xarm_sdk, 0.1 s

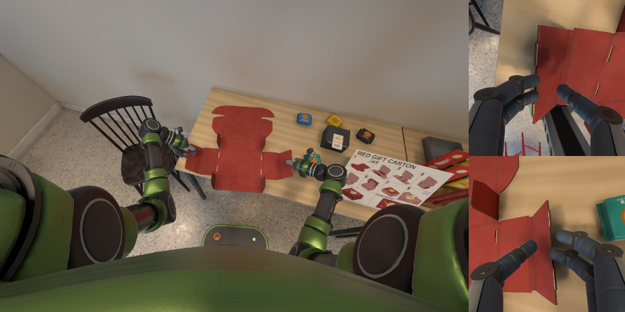R 493 -261 878, 59 17 -79, -1 -98 -21, 19, tips 0 -21 145, 12 20 146, -12 9 142. L 502 264 871, 0 -22 -98, 0 -98 22, 21, tips 0 22 146, 12 -17 146, -12 -17 146. Base. Camera 94 4 1700, 44 3 -90, 7 -100 0
right.set_servo_cartesian([492.6, -260.6, 878.0, -164.8, -35.1, -9.3])
right.set_gripper_position(127)
right.move_thumb(0.0, -21.2, 145.3)
right.move_index(11.5, 20.4, 146.2)
right.move_middle(-11.5, 9.1, 142.4)
left.set_servo_cartesian([501.9, 263.6, 871.2, 167.4, 0.0, -0.3])
left.set_gripper_position(144)
left.move_thumb(0.0, 21.5, 145.7)
left.move_index(11.5, -16.9, 145.7)
left.move_middle(-11.5, -17.0, 145.7)
base.move(0.0, 0.0, 0.0)

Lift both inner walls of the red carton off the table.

right.set_servo_cartesian([491.1, -279.7, 854.2, -164.6, -34.9, -9.5])
right.set_gripper_position(120)
right.move_thumb(0.0, -21.9, 146.0)
right.move_index(11.5, 20.1, 146.1)
right.move_middle(-11.5, 8.1, 143.4)
left.set_servo_cartesian([501.8, 283.6, 849.3, 167.5, 0.1, -0.3])
left.set_gripper_position(133)
left.move_thumb(0.0, 21.7, 145.7)
left.move_index(11.5, -15.9, 145.7)
left.move_middle(-11.5, -15.0, 145.7)
base.move(0.1, 0.0, 0.0)
